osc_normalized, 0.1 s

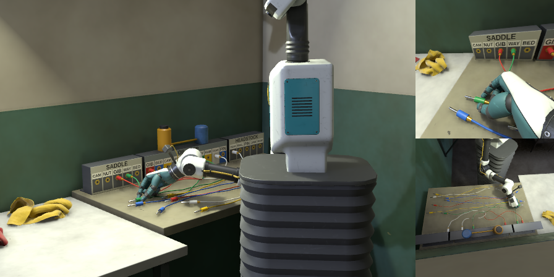R 521 -286 834, 49 50 -72, 71 -71 -2, 3, tips 16 34 125, 16 61 126, 6 44 74, -10 41 66, -21 39 60. Base. Camera 90 1647 1442, 10 -98 -20, -100 -10 -1

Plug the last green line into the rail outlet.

[-0.001, 0.000, 0.003, 0.000, 0.000, 0.000, 1.00, -0.002, 0.006, -0.005, -0.001, -0.006, -0.005, 0.000, 0.000, 0.000, 0.000, 0.000, 0.000, 0.000, 0.000, 0.000, 0.000, 0.000, 0.000]
